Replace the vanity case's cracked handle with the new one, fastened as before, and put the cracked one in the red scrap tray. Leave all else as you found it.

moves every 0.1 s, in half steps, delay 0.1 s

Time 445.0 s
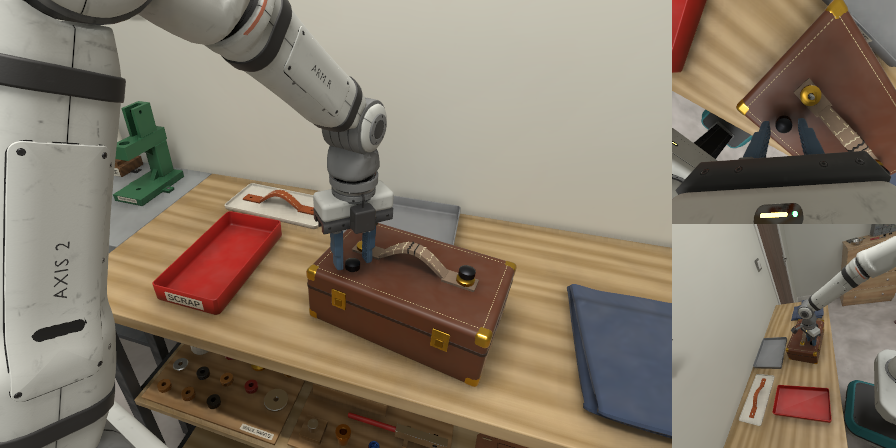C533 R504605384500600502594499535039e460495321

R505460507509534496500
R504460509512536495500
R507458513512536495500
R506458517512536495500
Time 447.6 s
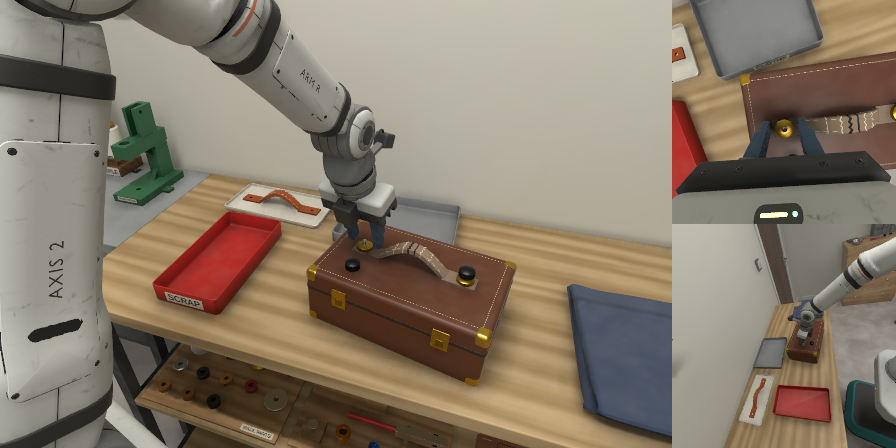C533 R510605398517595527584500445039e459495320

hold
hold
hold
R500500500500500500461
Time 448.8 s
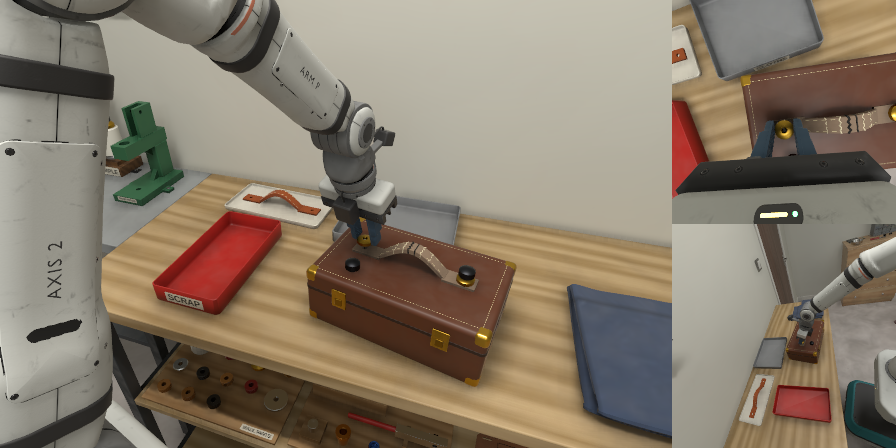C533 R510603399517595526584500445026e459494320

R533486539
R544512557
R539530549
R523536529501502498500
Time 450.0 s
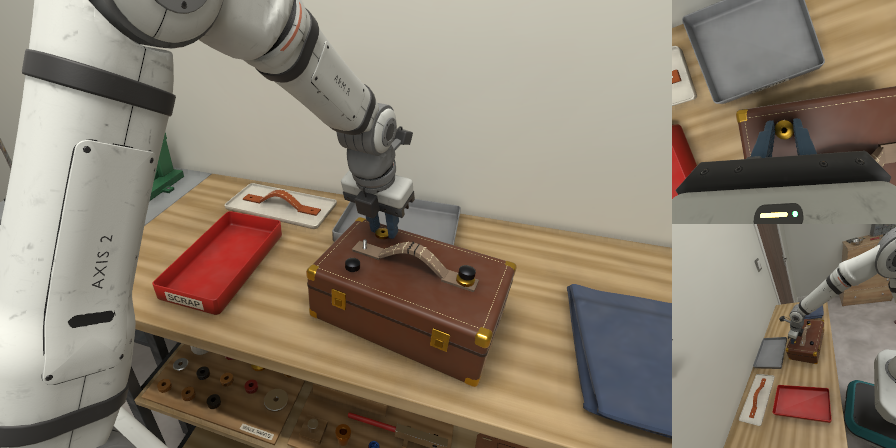C533 R519608410518595526583500444026e466500330

R500496500
R500480500
R501464498499504502500
R504448493498514508500
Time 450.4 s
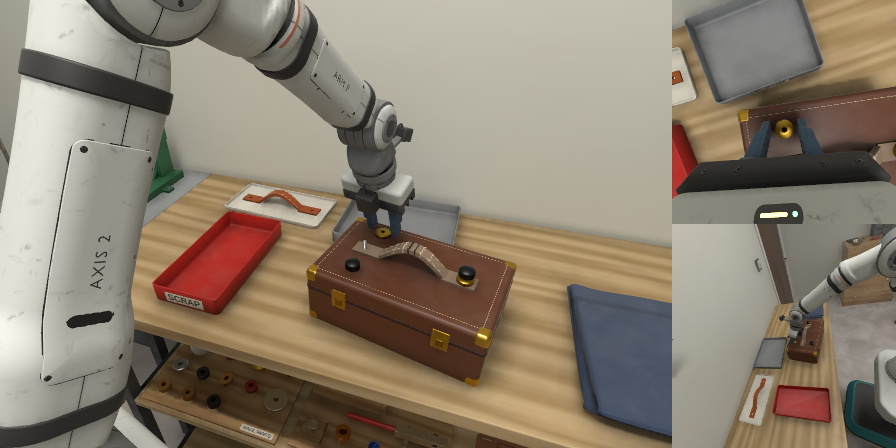C533 R519605410518595526583500444037e466500330

R510442487498524512500
R518442476497532514500
R526446466495536513500
R535456458492536514500
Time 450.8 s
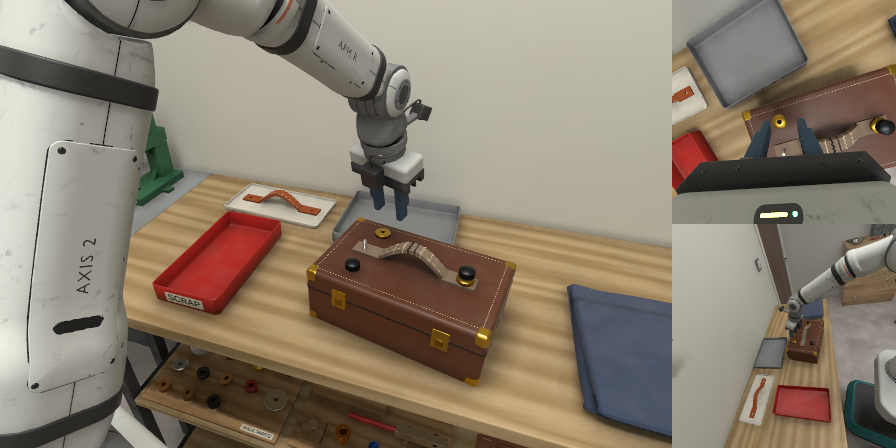C533 R521594406514597522571505430037e464498326

R541470452492534514500
R546484448493534512500
R547492446493536512500
R547500446491536511500
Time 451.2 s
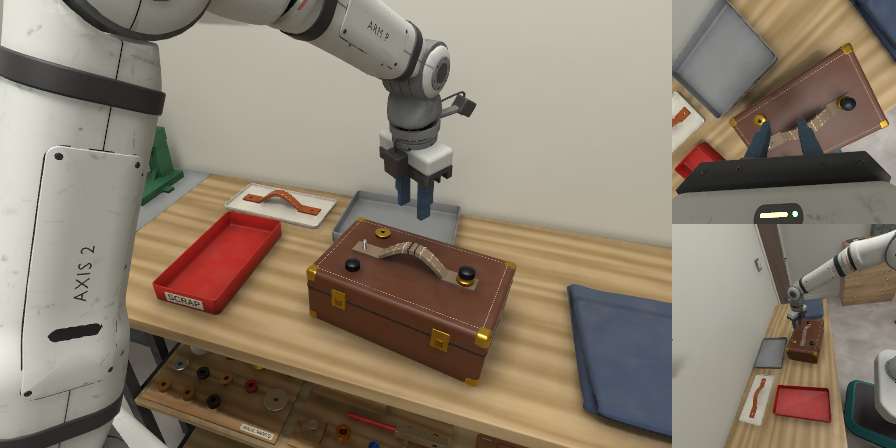C533 R530588396509599514551507415037e467497323

R547508446491536511500
R547512446491536508500
R544516447491536508500
R542522450491534508500
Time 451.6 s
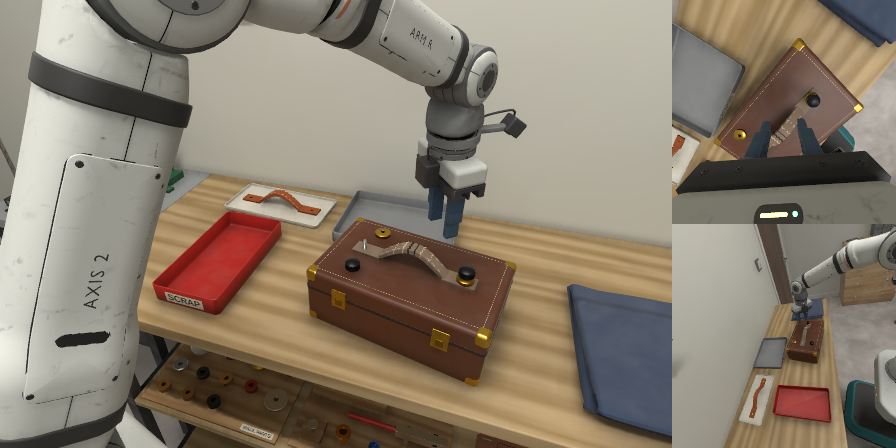C533 R539590385504600506527505404037e473499322

R537526454492532507500
R530528464493522505500
R521524475495512502500
R512516486497506501500
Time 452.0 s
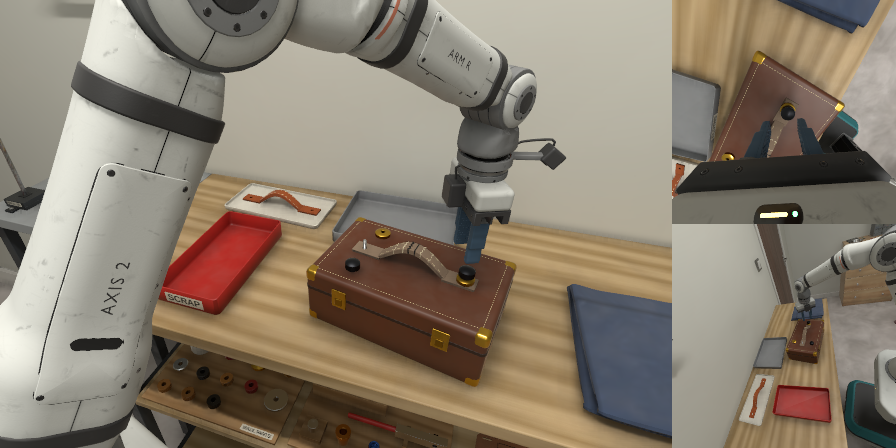C533 R547595377500600501508501400037e479502322

hold
hold
hold
hold
R500512500
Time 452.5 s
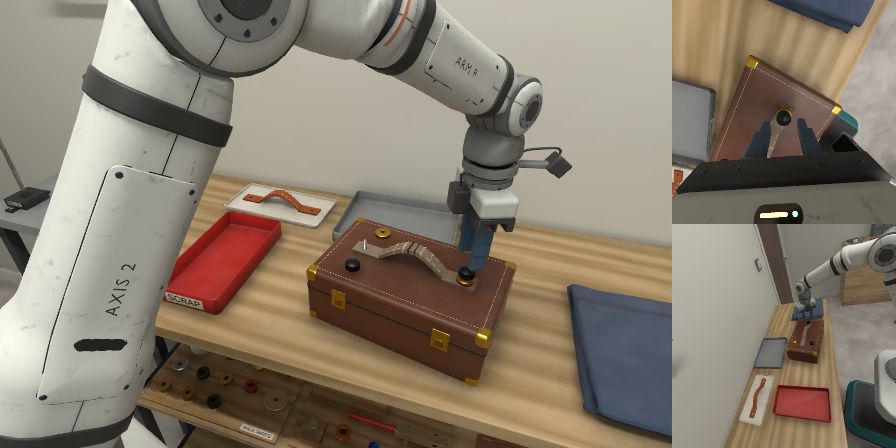C533 R548597375500600500506500400037e480503323

R499524502501500498500
R499530502
R498528499
R499526497
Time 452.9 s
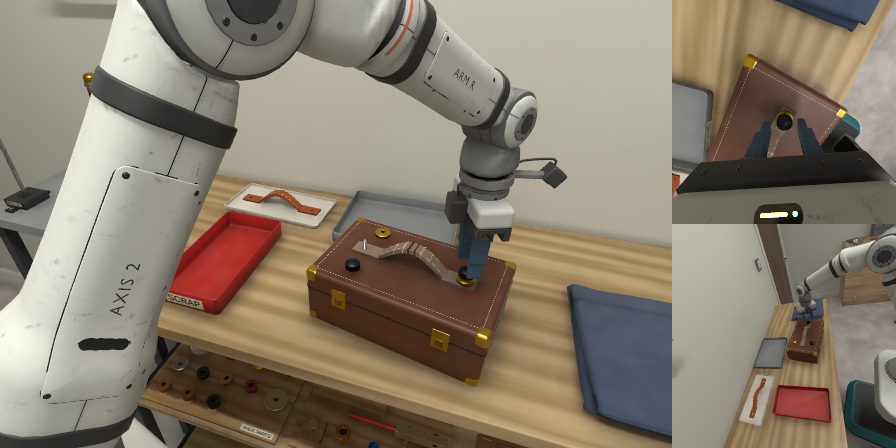C533 R547601376500600500506500400037e481503323

R500522500
R500514500
hold
hold
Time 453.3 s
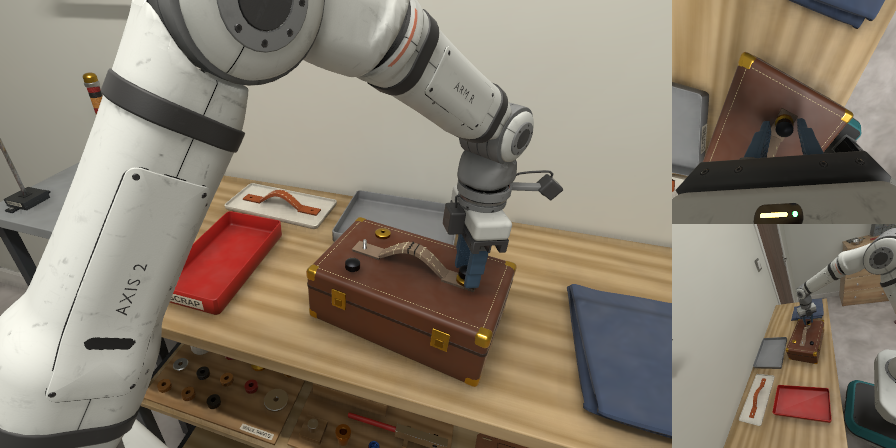C533 R547605376500600500506500400037e482504324

R500498500
hold
hold
R500500500500500500462
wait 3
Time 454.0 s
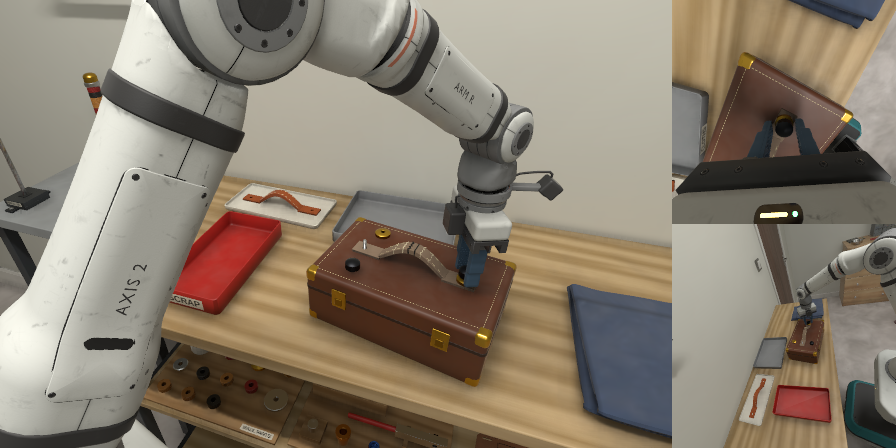C533 R547605376500600500506500400027e482504324

hold
hold
R500498500500476500500
R500498500500434500500
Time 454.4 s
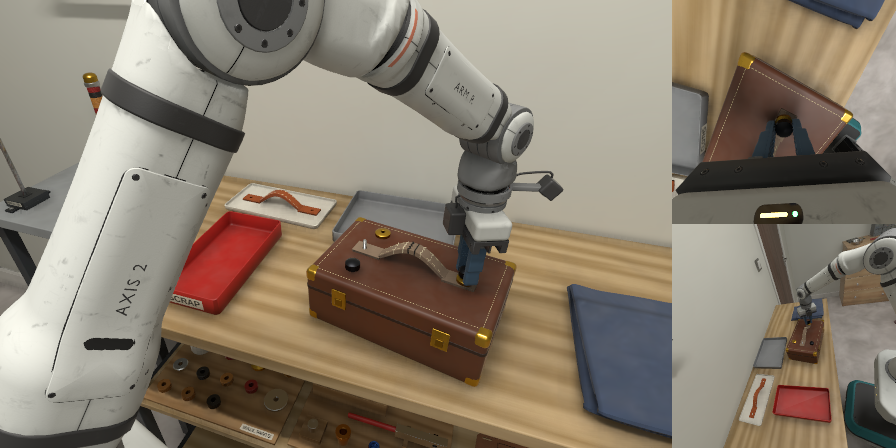C533 R548605376500600500507500400023e482504324

R500498500500402500500
R500498500499392502500
R500498500499390502500
R500498500499390502500
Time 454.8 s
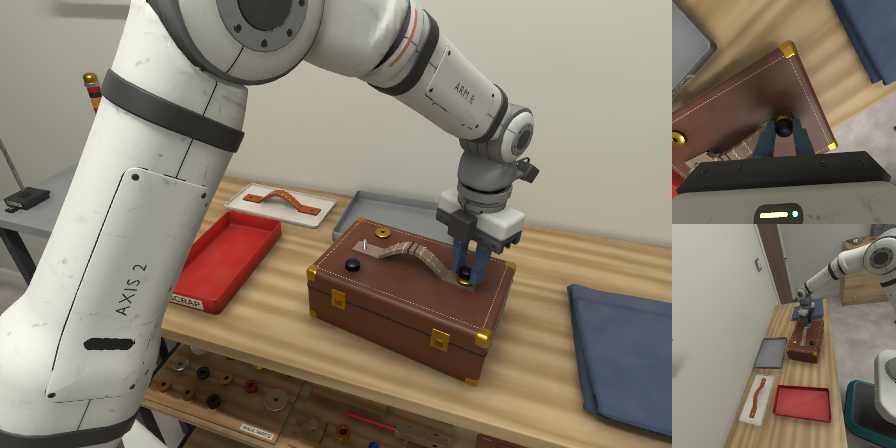C533 R548605376500600500568500426023e482504324

R500498500502390501500
R500498500501390503500
R500498500501390503500
R500498500499390502500
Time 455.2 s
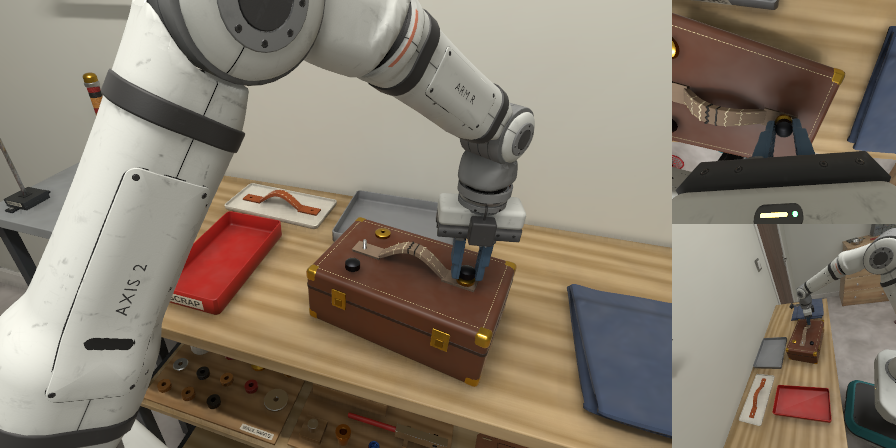C533 R547605376500600500600500496023e483504324

R500498500500390500500
R500498500501390503500
R500498500501390503500
R500498500499390502500
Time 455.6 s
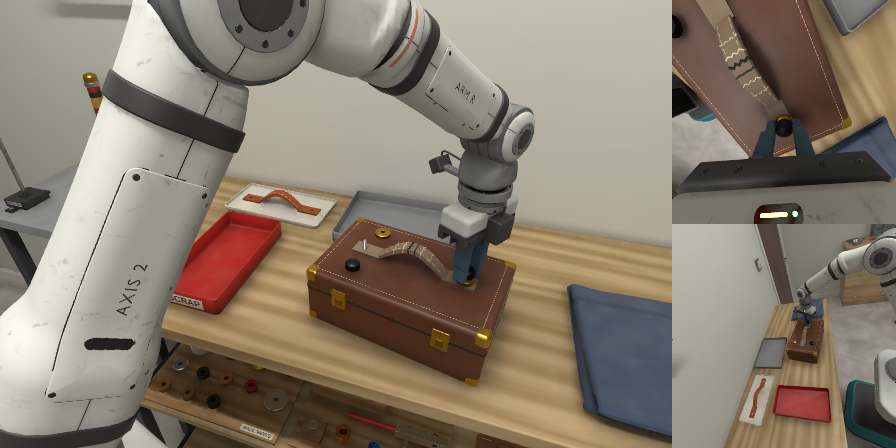C533 R547605376500600500574500567023e483504324

R500498500499390502500
R500498500499390502500
R500498500499390502500
R500498500499390502500
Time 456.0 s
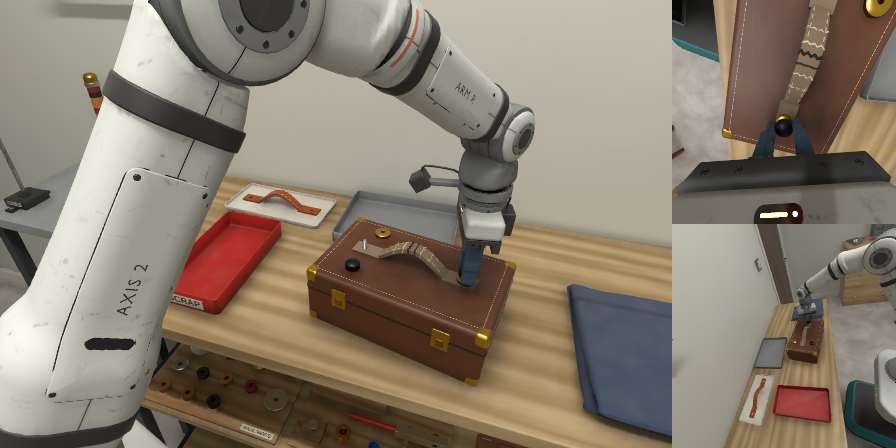C533 R547605376500600500505500600023e483504324

R500498500499414502500
R500498500500454500500
hold
hold
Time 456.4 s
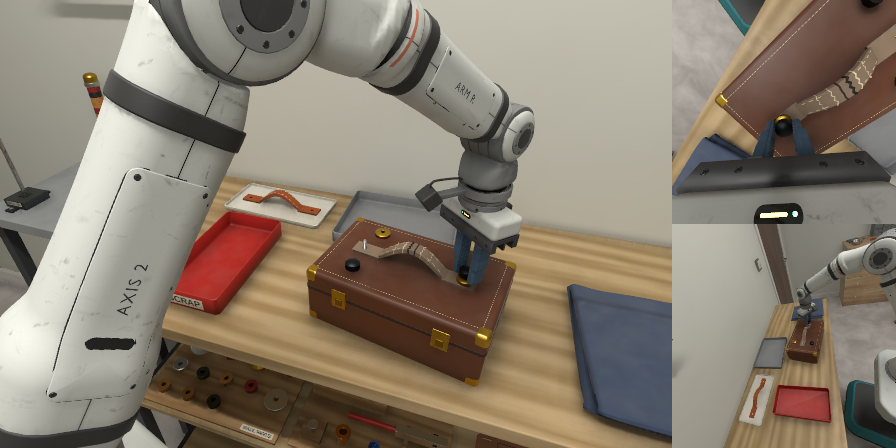C533 R547605376500600500457500590023e483504324

hold
hold
R500498500500500500510
R500498500500500500508
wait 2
R500500500500508500500
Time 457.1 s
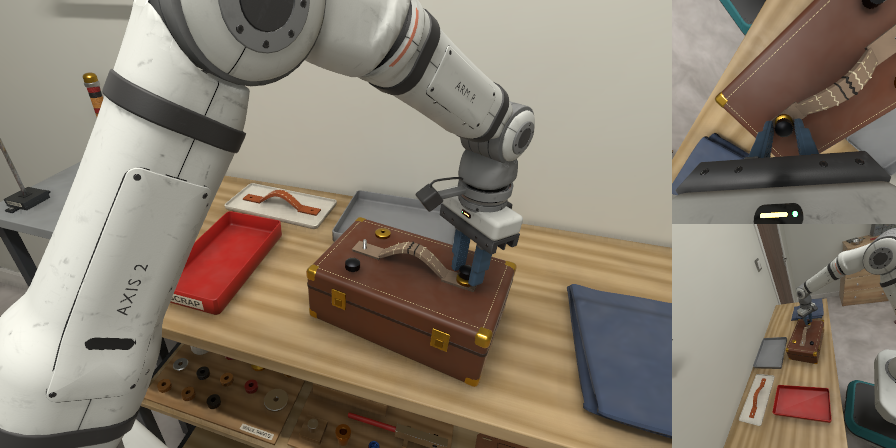C533 R548605376500600500457500590031e483504324

R500500500500546500500
R498500499500588500500
R498500499500612500500
R500500500499618497500
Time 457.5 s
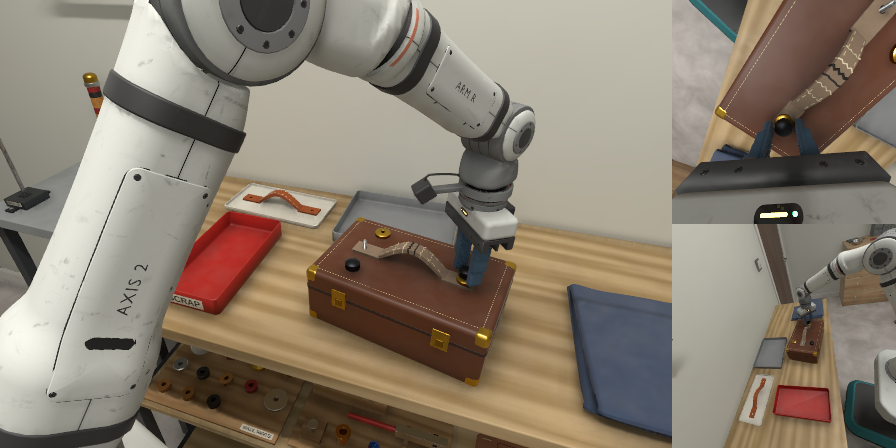C533 R547605376500600500486500599031e483504324

R500500500499618497500
R500500500500618500500
R500500500500618500500
R500500500500618500500
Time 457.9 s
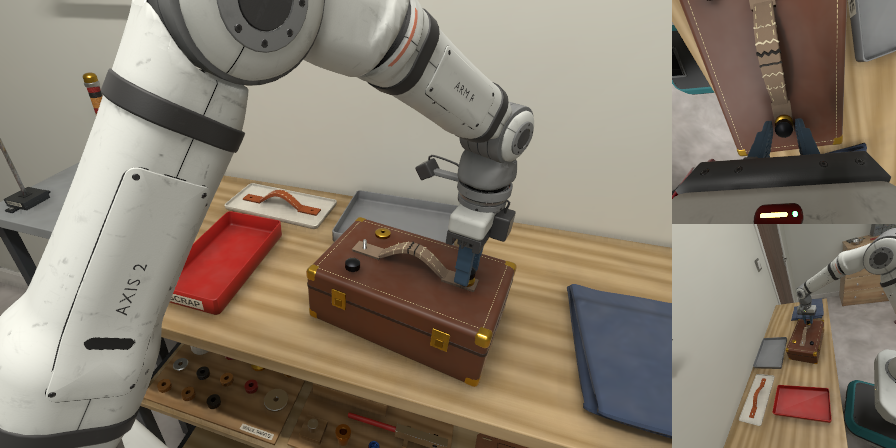C533 R547605376500600500564500577031e483504324

R500500500498616499500
R500498500498616499500
R500500500501618498500
R500500500501618498500
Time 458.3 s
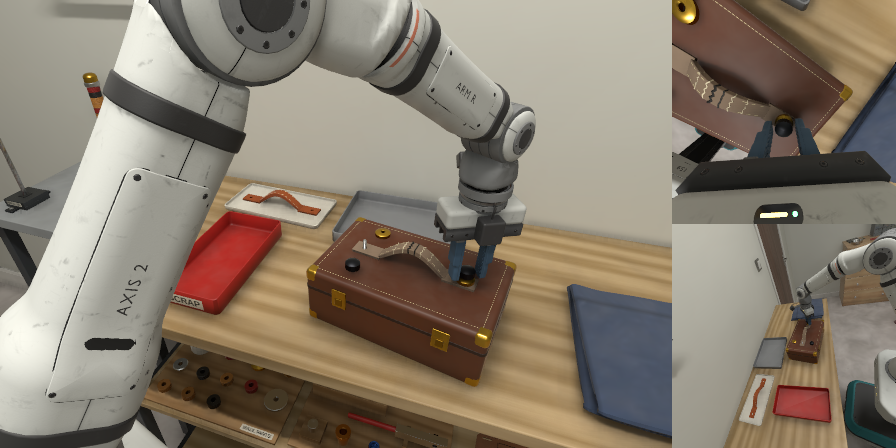C533 R548605376500600500600500504031e483504324

R498500499501618498500
R500498500500618500500
R500498500500618500500
R500498500500616500500
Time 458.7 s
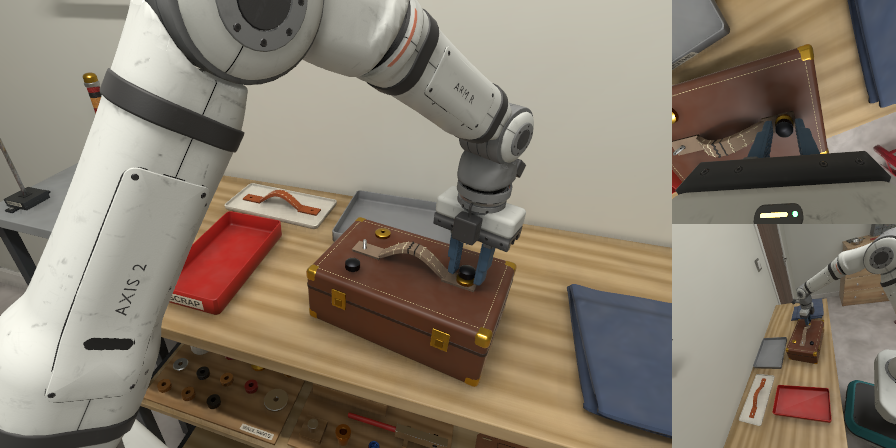C533 R547605376500600501570500428031e482504324

R500500500498616499500
R500500500498618499500
R500500500501618498500
R500500500501618498500
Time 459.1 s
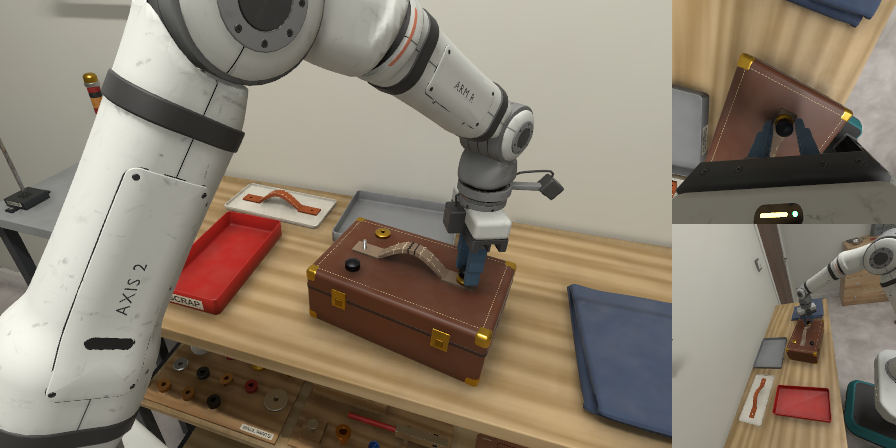C533 R548605376500600500494500400031e483504324

R498500499501616498500
R500500500500616500500
R500500500500618500500
R501498498498618499500
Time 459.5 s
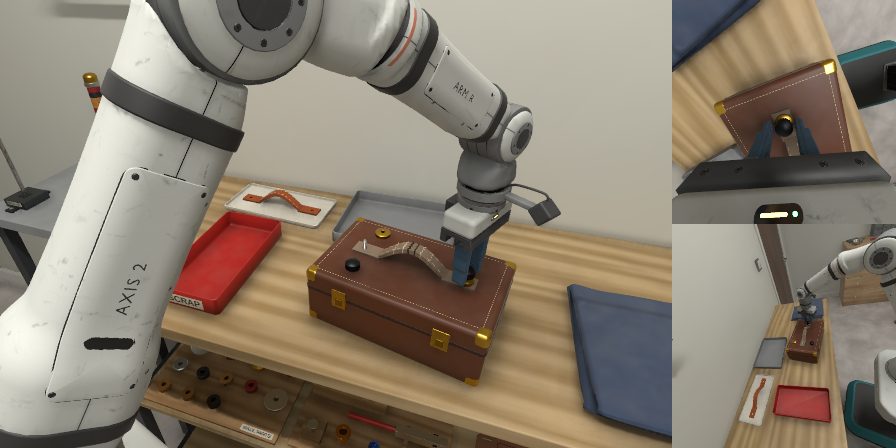C533 R547605376500600500422500437031e482504324

R498500499499618497500
R500500500499618497500
R500500500501616498500
R500500500500610500500
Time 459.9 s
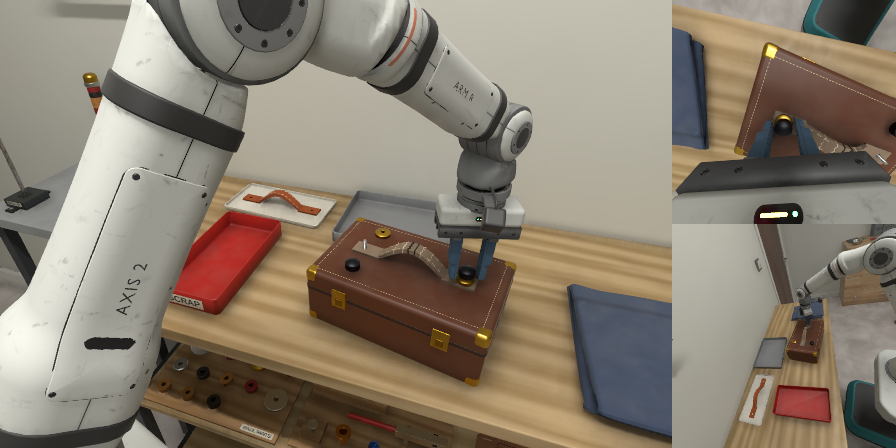C533 R547605376500600499401501516031e482504324

R498500499500572500500
hold
hold
hold
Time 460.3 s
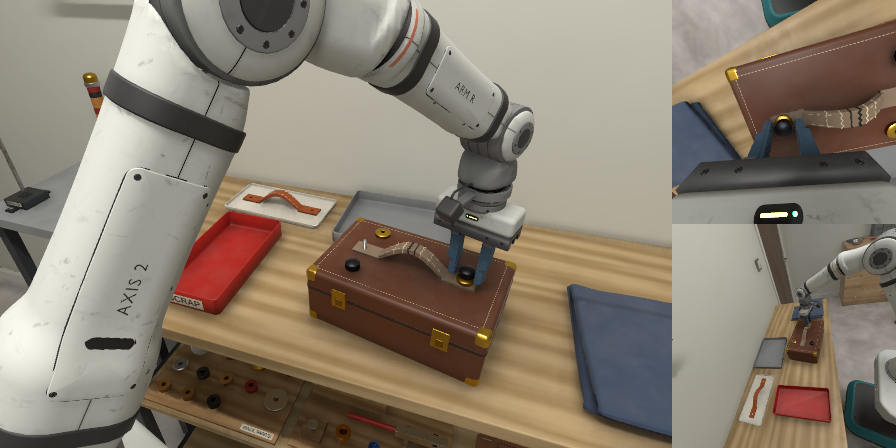C533 R547605376500600500423500564031e483504324

R500498500500500500468
hold
hold
R500500500
hold
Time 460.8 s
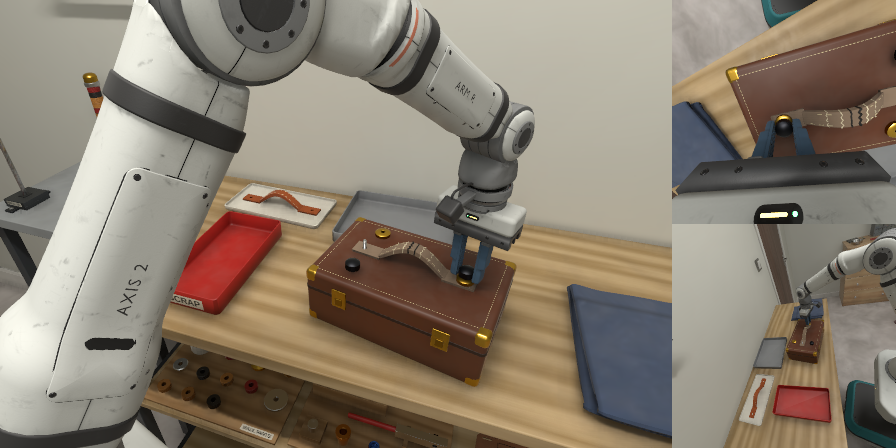C533 R547605375500600499423500564024e483504324

hold
R500500500500474500500
R500500500500430500500
R500500500500396500500
R500500500500386500500
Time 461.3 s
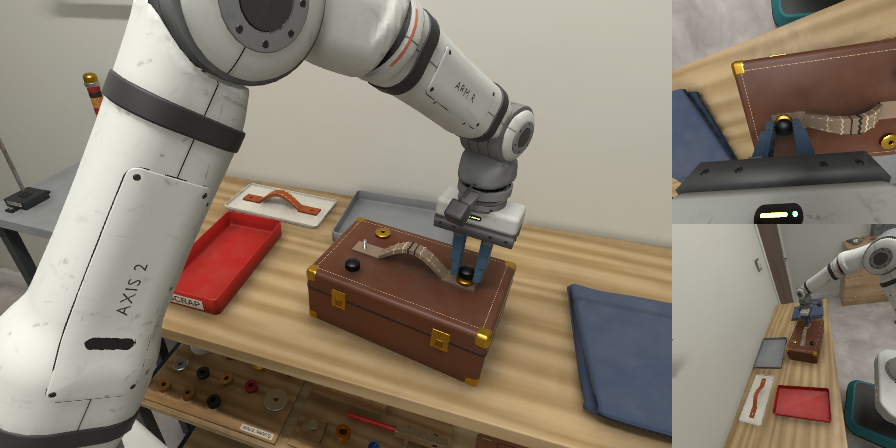C533 R547605375500600499411500546023e483504324

R500500500499384502500
R500500500499382502500
R500500500501382503500
R500500500501382503500
